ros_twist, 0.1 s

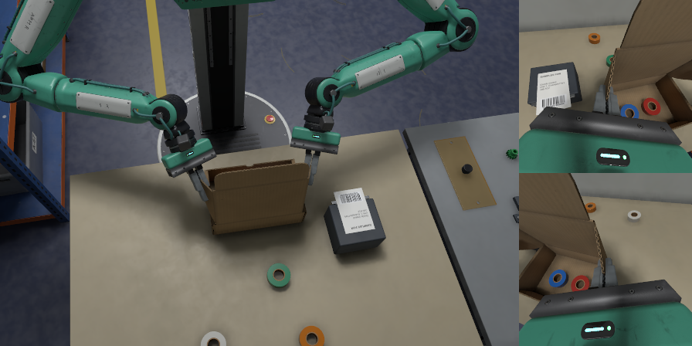R 515 -122 925, 76 27 -60, 37 -93 6, 2. L 519 124 929, 76 -27 -59, -38 -92 -6, 2. Base. Camera 933 -131 1860, -43 14 -89, 19 98 6

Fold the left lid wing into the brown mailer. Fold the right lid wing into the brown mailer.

right_twist: {linear: {x: -0.025, y: 0.025, z: -0.018}, angular: {x: 0.11, y: -0.26, z: -0.67}}
right_gripper: {position: 0.000}
left_twist: {linear: {x: -0.027, y: -0.022, z: -0.017}, angular: {x: -0.15, y: -0.24, z: 0.62}}
left_gripper: {position: 0.000}
cmd_vel: {linear: {x: 0.000, y: 0.000}, angular: {z: 0.00}}
